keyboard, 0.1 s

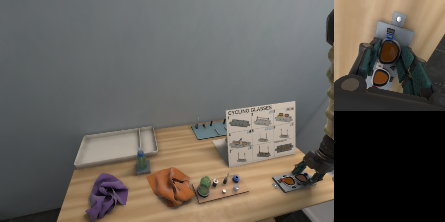R 643 637 359, -1 100 0, 20 0 -98, 44. Base. Camera 677, 0 59 81, 100 0 0

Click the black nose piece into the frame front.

> r12
